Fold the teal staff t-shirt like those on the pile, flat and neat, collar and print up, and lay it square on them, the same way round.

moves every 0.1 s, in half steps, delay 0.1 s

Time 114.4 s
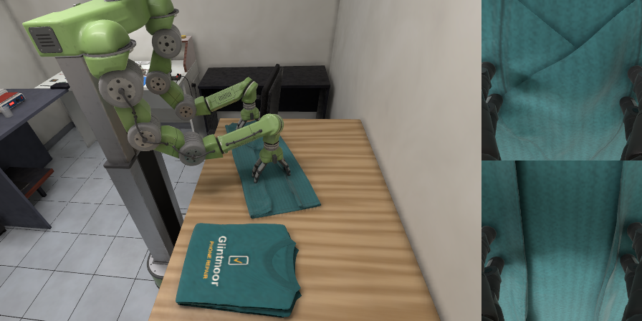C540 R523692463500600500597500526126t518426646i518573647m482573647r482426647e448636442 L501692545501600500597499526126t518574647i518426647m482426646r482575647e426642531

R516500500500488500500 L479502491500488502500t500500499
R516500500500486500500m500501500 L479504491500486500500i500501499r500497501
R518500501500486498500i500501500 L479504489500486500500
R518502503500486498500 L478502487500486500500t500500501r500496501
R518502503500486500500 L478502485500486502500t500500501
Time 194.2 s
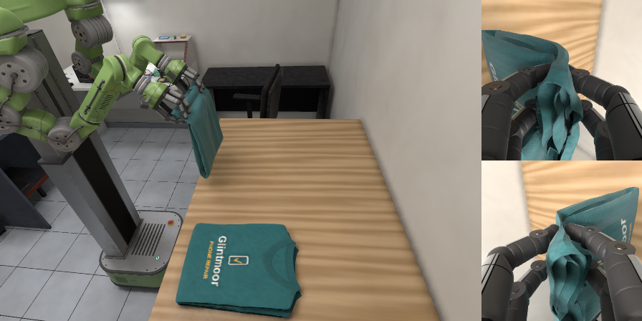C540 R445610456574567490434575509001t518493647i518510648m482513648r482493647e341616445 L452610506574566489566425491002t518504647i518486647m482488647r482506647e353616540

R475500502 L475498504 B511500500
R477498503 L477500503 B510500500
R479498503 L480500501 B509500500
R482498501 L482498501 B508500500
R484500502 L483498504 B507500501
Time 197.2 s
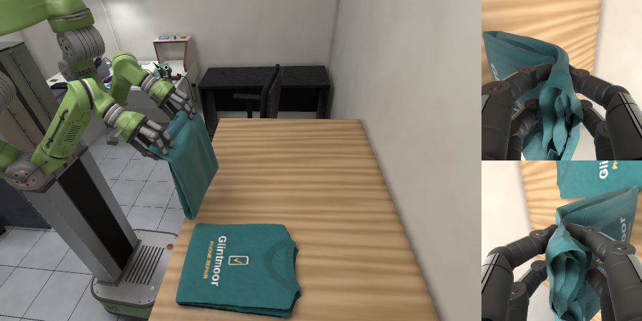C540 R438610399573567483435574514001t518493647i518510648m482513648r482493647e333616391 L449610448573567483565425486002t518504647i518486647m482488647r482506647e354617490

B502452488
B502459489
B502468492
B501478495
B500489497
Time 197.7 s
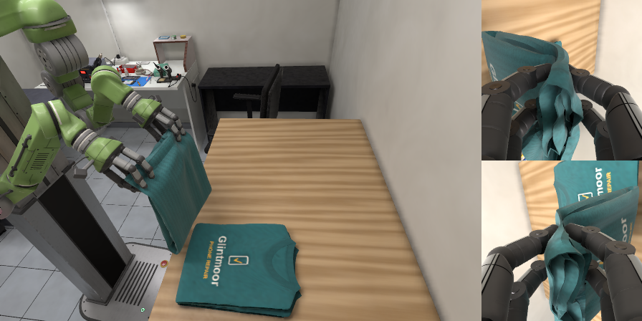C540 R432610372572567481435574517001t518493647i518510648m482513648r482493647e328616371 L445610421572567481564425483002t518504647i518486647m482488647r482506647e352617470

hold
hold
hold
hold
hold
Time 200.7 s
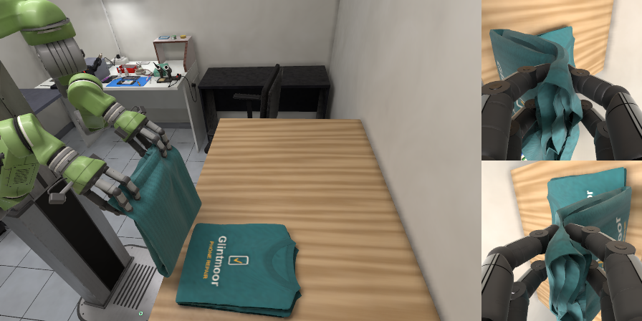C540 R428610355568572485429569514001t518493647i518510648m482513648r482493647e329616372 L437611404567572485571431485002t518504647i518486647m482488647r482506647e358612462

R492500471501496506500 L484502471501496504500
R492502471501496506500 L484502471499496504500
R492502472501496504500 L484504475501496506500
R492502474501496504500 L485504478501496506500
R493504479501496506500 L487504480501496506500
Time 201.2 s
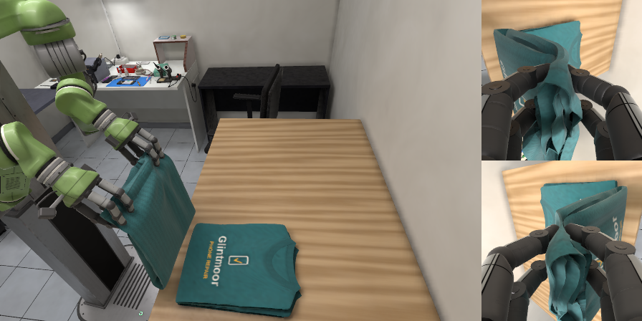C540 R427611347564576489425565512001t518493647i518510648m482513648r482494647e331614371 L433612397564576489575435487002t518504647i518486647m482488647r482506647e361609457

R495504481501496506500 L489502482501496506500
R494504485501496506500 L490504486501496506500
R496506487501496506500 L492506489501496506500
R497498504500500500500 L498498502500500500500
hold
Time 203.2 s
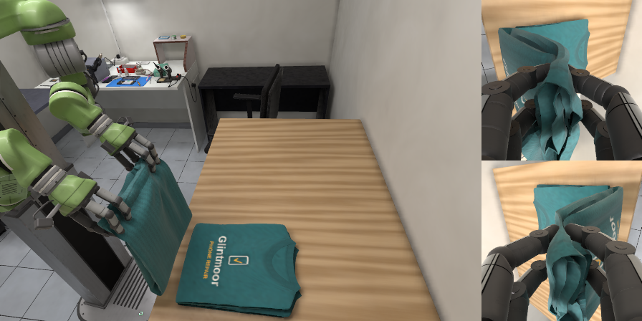C540 R426613344562578492422562511001t518493647i518510648m482513648r482494647e333613371 L432613394562578491577438489002t518504647i518486647m482488647r482506647e362608454

hold
hold
hold
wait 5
R501500506 L499500508 B500499499
R505500517500498500500 L502500516500498500500 B500496496
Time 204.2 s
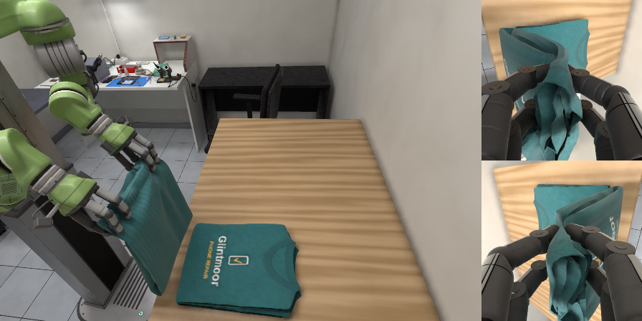C540 R426613344562578492422562511001t518493647i518510648m482513648r482494647e333613371 L432613394562578491577438489002t518504647i518486647m482488647r482506647e362608454

R510498528500496500500 L506500527500496500500 B500492493
R511498532500496500500 L507498533500496500500 B500489490
R513498534500496500500 L505498535500496500500 B500488489
R513500534500496500500 L505498535500494500500 B500488488
R513498534500496498500 L505500535 B500489489
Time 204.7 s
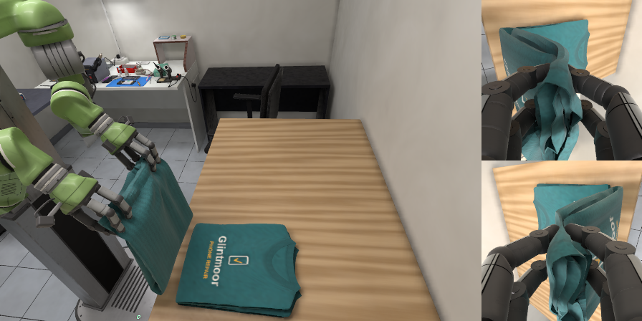C540 R426613345561579491422562511001t518493647i518510648m482513648r482494647e331613365 L432613394562578490577438489002t518504647i518486647m482488647r482506647e360609452

R510498528500496498500 L506500529500496500500 B500492492
R505498519 L503498519 B500495496
hold
hold
hold
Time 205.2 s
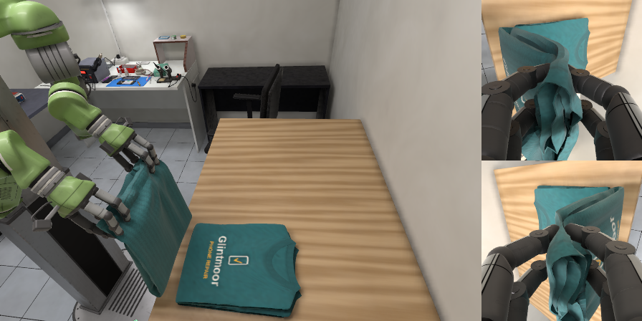C540 R426613344562578491423562511001t518493647i518510648m482513648r482494647e330614362 L432613393562578491577438489002t518504647i518486647m482488647r482506647e359610451

hold
hold
hold
hold
hold
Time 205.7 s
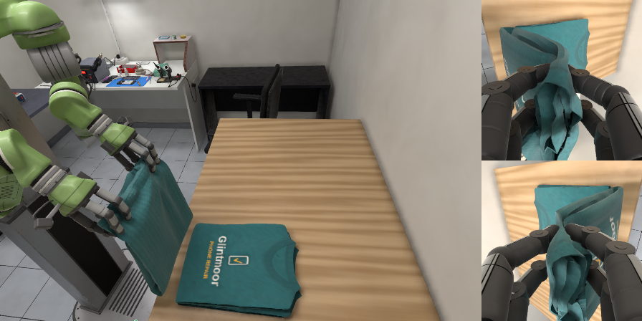C540 R426613344562578491423563511001t518493647i518510648m482513648r482494647e330614363 L432613393562578491577438489002t518504647i518486647m482488647r482506647e359610451

hold
hold
hold
hold
hold
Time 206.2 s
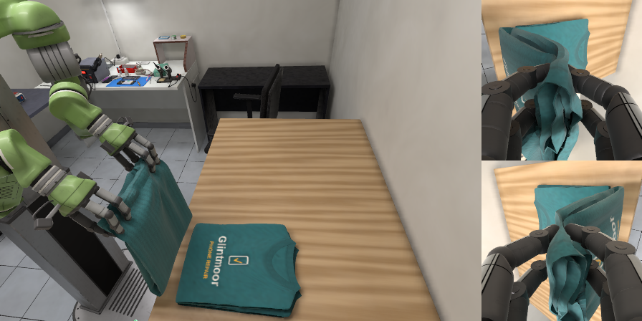C540 R426613344562578491423563511001t518493647i518510648m482513648r482494647e330614363 L432613393562578491577438489002t518504647i518486647m482488647r482506647e359610451

R498504500500500502500 L498504502500500502500
R498510500501500506500 L498510500501498506500
R498512500501498506500e504494499 L498514500501498508500e508508489
R500514498501498508500e510502498 L500514500501498508500e510512489
R500516498501498508500 L500516500501498508500e507508491
R500514498501498508500e506498499 L500514500501498508500e507504491
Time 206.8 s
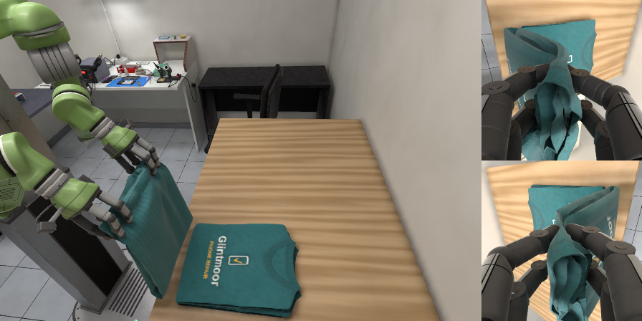C540 R426616344558581493419558510001t518493646i518510648m482513648r482494647e332614362 L432616393557581492581442490002t518504647i518486647m482487647r482506647e361611449

R500514498501498508500 L500516500501498508500e509504491
R500514498502500510500 L500514500500498510500e510504489
R502512498502500510500e523500495 L500514500500498510500e507498493
R504512499500498510500 L502514500502498510500e509494495
R504514499500498510500 L502514500502498510500e509494491
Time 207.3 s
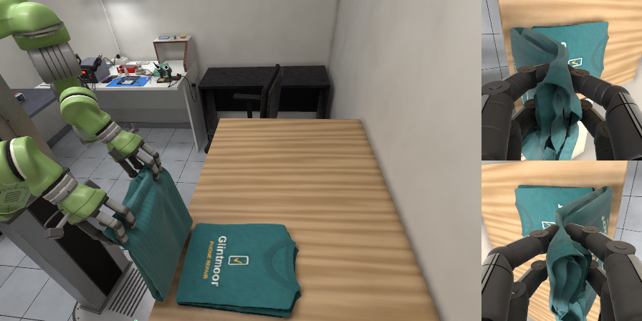C540 R427621343550586494414551510001t518493646i518510648m482513649r482494647e336612361 L432621393550586494586449491002t518504647i518485647m482487647r482506647e363611447

R506512501500498510500e521494495 L504512501500498510500
R506510501500498510500e527504494 L504512501500498510500
R510508500501498508500e527502494 L508508501501498508500
R516506498501500506500e525498494 L514506500501500506500
R520506499 L520506499
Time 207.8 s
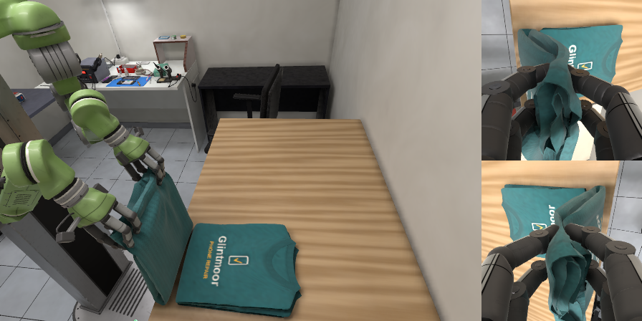C540 R430624342543590496410543509001t518493646i518510648m482513649r482494646e342612360 L434624393543590496590457491002t518503647i518485647m482487647r482506647e366610444

R526504500499500504500 L527504498499500504500
R531504499 L531504499499500504500
R531504499502500502500 L531506499499500504500
R529506498502500502500 L531506499
R527506498499500504500 L527508498500500502500
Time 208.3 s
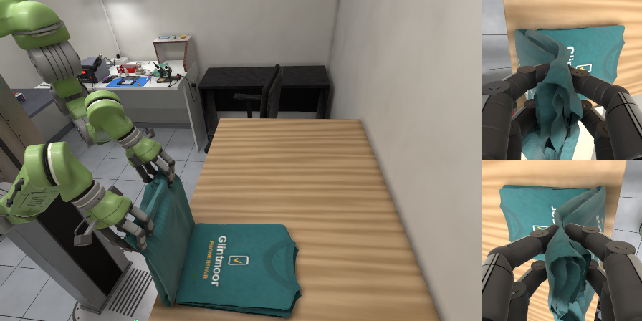C540 R438626342539592496409540509001t518493646i518510648m482513649r482494646e350610358 L442626392539592496591460491002t518503647i518485647m482487647r482506647e372609441

R524508500 L524508500501500504500
R524508500500500502500 L524508500
R525508498 L524508500500500502500
R523508497502500502500 L522510499
R522508499 L522510499500500502500
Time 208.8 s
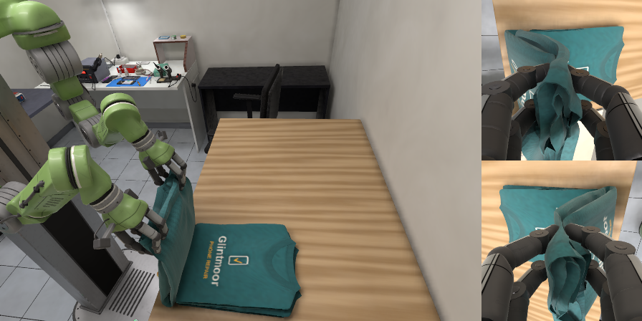C540 R445629341537593496408537509001t518493646i518510648m482513649r482494646e357609357 L449629391537593497593463491002t518503647i518485647m482487647r482506647e377609438

R520510499500500502500 L522510499500500502500e515496492
R520510499 L520508499500500502500e515494494
R518510499500500502500 L518508499500500502500e515496494
R518508499 L518510501
R516506500 L518508501
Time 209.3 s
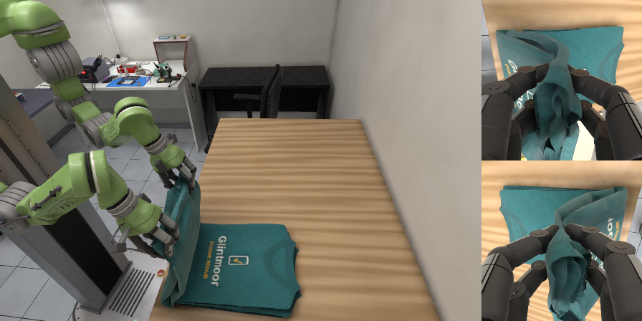C540 R451632340535594497407535509001t518493646i518510648m482513649r482494646e362609356 L456632390535594497593465490002t518503647i518485647m482487647r482506647e381608436

R514506500500500500500 L514506500500500502500
R508504501 L506504499
R502500502500500500500 L500500500
R496498501
hold
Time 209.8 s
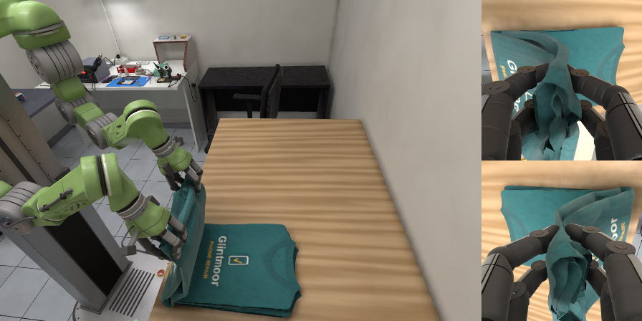C540 R454634340534594497407534509001t518493646i518510648m482513649r482494646e364609356 L459634390534594497594466490002t518503647i518485648m482487647r482506647e383608436

hold
hold
hold
hold
hold
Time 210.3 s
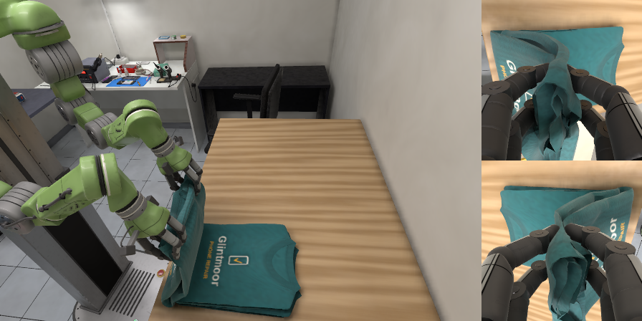C540 R454634340534594497407534509001t518493646i518510648m482513649r482494646e364609356 L459634390534594497594466490002t518503647i518485648m482487647r482506647e383608436

R498498502
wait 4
R504502501 L504502501
R510506500500500502500 L510506502
R514508500 L516510500500500502500
R518508499500500502500 L518510501
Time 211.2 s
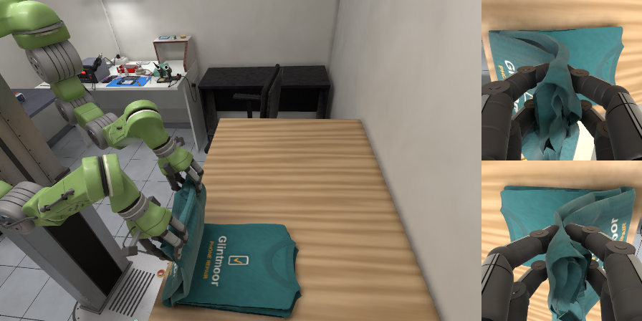C540 R455635340533594497406534509001t518493646i518510648m482513649r482494646e366608356 L460635390534594497594466490002t518503647i518485648m482487647r482506647e384608435

R520512499 L518510499500500502500
R520512499500500502500 L518512499500500502500
R520512499 L522512499500500502500
R522512499502500502500 L522516499500500502500
R524516500 L524518500500498502500
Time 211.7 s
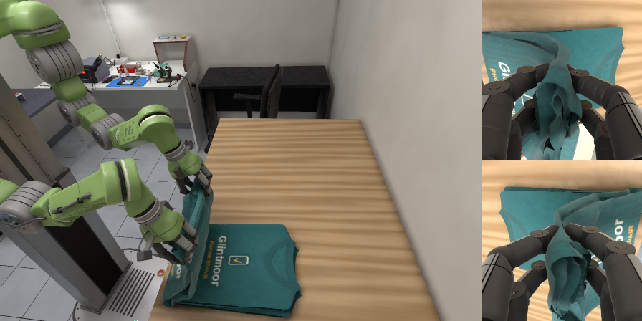C540 R461638339531595497406532509001t518493646i518510648m482513649r482494646e372607355 L466638389531595497594468490002t518503647i518485648m482487647r482506647e389608433

R527516498500500502500 L526518500500500502500
R527518498500500502500 L529518498500500502500
R527520498500500502500 L529518498500500502500
R529520498500500502500 L527518498500500502500
R529520498 L527520498499500504500
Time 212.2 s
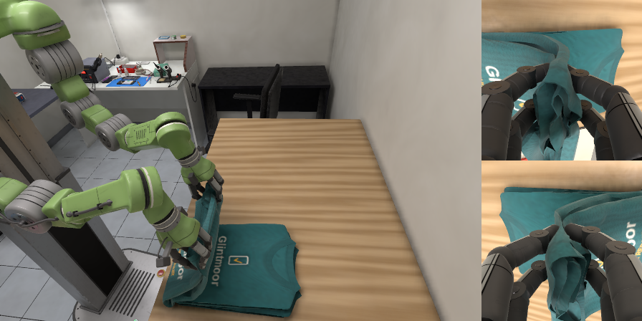C540 R469644339529596497405529509001t518493646i518510648m482513649r482494646e379605354 L474644389529596497595471490002t518503647i518485648m482487647r482506646e395607431

R529520498500500502500 L529520498
R527520498 L529520498500500502500
R527518498500500502500 L528520500500500502500
R527520498 L526520500
R527520498500500502500 L525520498500500502500
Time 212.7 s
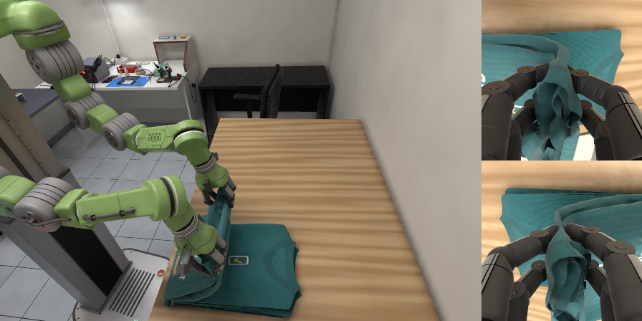C540 R477650338526596497404526509001t518493646i518510648m482513649r482494646e386602353 L482650388526596498596474490002t518503647i518485648m482487647r482506646e402606429

R523520497 L523520497
R522516499502500500500 L522518499500500502500
R520516499 L520516501
R518514499500500502500 L518514499r500459468
R514512498 L514514500
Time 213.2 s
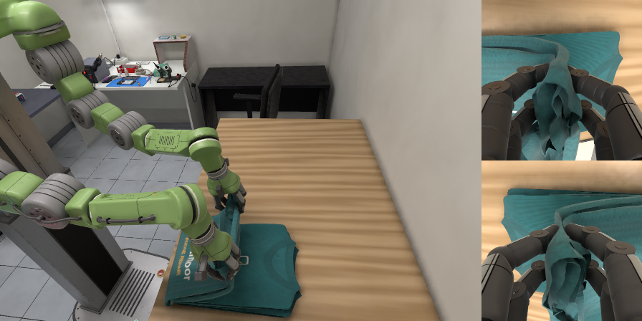C540 R484656337525597498404525509001t518493646i518510648m482513649r482494646e393598352 L489656387524597498596476490002t518503647i518485648m482487647r482506646e407604427

R508506499 L508506501
L502500502500500502500
hold
hold
hold
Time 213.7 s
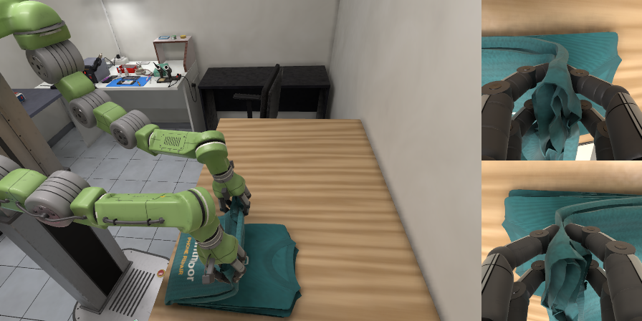C540 R486657337524597498403524509001t518493646i518510648m482513649r482494646e394597352 L491657387524597498597476490002t518503647i518485648m482487647r482506646e409603427

hold
R498498502
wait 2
R496496501 L496498501
R494496501 L494498501 B501500500
R492498501 L492498501 B502500500
R490500502 L492498501 B503501500
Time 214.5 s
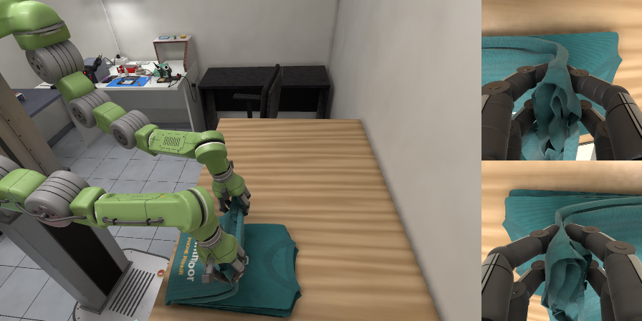C540 R486657337524597498403524509001t518493646i518510648m482513649r482494646e394598352 L491657387524597498597476490002t518503647i518485648m482487647r482506646e408603427

R490498502 L491498503 B504501500
R490498502 L490498502 B505501500
R488498502 L485500504 B506500500
R484498502 L483500504 B506501500
R482498501 L484498502 B507501500
